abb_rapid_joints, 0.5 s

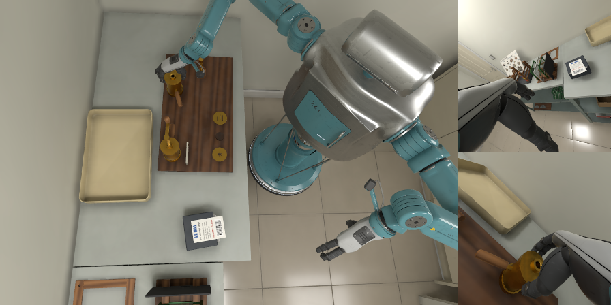R joints 87 95 -95 119 44 -63 78, 424 -508 110, 2 -1 -100, 78 -62 2, 61, tips 6 8 124, 24 83 125, 5 85 125. L joints 129 69 -91 126 85 -86 57, 441 280 337, 0 0 -100, -100 0 0, 96, tips 15 12 123, 21 -106 124, 4 -106 125. Torso joints 297. Base. Camera 725 49 1142, -25 -17 -95, -76 65 9
T_ROB_R: MoveAbsJ [87.1,94.5,-94.9,119.1,44.4,-62.5,78.1], vmax, fine, tool0;
T_ROB_R: g_MoveTo 60.6;
T_ROB_R: Set_thumb [6.4,8.4,123.7];
T_ROB_R: Set_index [23.7,82.8,125.4];
T_ROB_R: Set_middle [4.9,85.3,125.4];
T_ROB_L: MoveAbsJ [129.0,68.9,-91.2,125.9,84.6,-86.0,57.2], vmax, fine, tool0;
T_ROB_L: g_MoveTo 96.0;
T_ROB_L: Set_thumb [15.2,12.0,123.1];
T_ROB_L: Set_index [21.2,-105.7,124.2];
T_ROB_L: Set_middle [4.1,-106.2,125.3];
Set_torso [296.6];
Set_base [0.0,0.0,0.0];

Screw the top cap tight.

T_ROB_R: MoveAbsJ [88.2,96.6,-92.3,120.3,48.3,-63.5,72.8], vmax, fine, tool0;
T_ROB_R: g_MoveTo 67.5;
T_ROB_R: Set_thumb [6.1,5.3,123.7];
T_ROB_R: Set_index [23.3,86.5,125.5];
T_ROB_R: Set_middle [4.9,89.2,125.4];
T_ROB_L: MoveAbsJ [129.0,69.1,-91.1,125.9,84.6,-86.0,57.2], vmax, fine, tool0;
